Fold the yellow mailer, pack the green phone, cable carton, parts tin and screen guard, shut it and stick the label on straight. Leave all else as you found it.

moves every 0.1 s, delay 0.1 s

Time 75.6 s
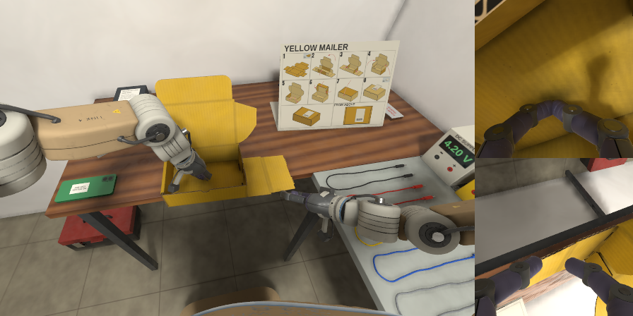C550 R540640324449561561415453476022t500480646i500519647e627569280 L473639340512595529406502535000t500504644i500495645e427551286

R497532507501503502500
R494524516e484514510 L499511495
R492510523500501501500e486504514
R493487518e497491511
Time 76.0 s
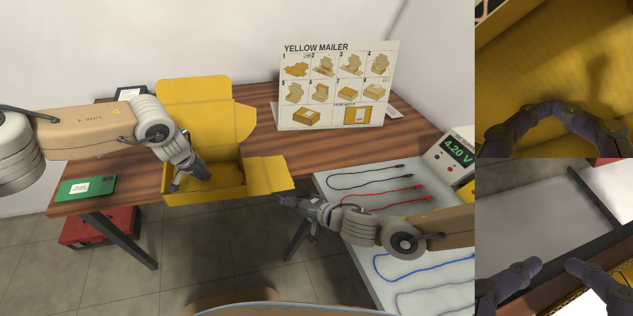C550 R538652330449559563416450478022t500480646i500519647e621578282 L473639340512595529406501535000t500504644i500495645e427551286

R496468507500499500500t500494500i500506500e509481504
R497458502500493501500t500489500i500513499e516470501
R494457503499486503500i500515499
R486460504494485509500i500514499
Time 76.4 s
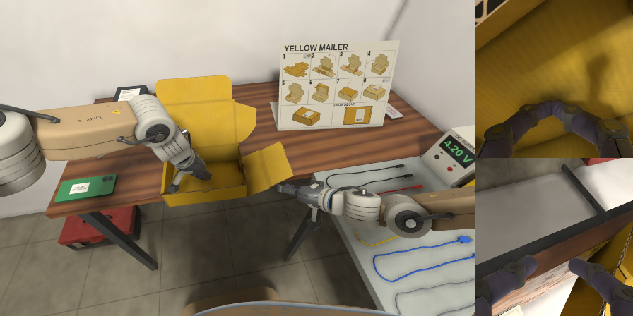C550 R536640333444558559418449473036t500473646i500525646e623572285 L473640340512595529406501535000t500504644i500495645e427551286

R478464504488488515500i500510500
R471472505483497518500i500507500
R466480506480506518500
R462486509481513515500i500502500
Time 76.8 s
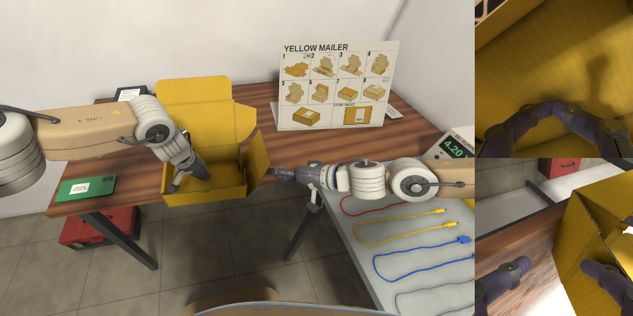C550 R526628335427553543434429476049t500469646i500535646e624563287 L473640340512595529406501535000t500504644i500495645e427551286

R461489512483518510500i500500501
R460490514489519502500i500499501e464506530
R463490513496516495500i500498501e459500532
R475492508500510494500i500500501
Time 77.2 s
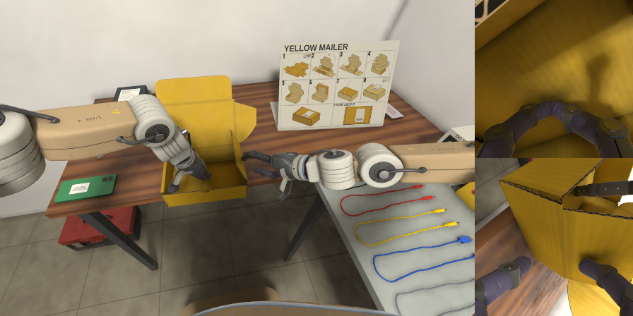C550 R511623340433555549440420506046t500469646i500532646e613566297 L473639340512595529406501535000t500504644i500495645e427551286

hold
hold
Ri500501501
Ri500501501
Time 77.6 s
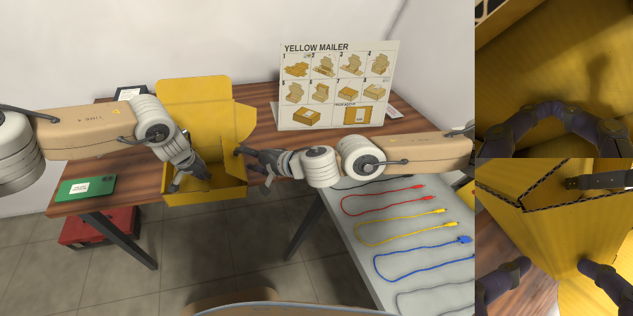C550 R507622342438557554437423510046t500469646i500532646e606565302 L473639340512595529406501535000t500504644i500495645e427551286

R498500499501500498500i500500501
R495501500504500492500
R492502502507500485500i500500501
R490503503509500481500
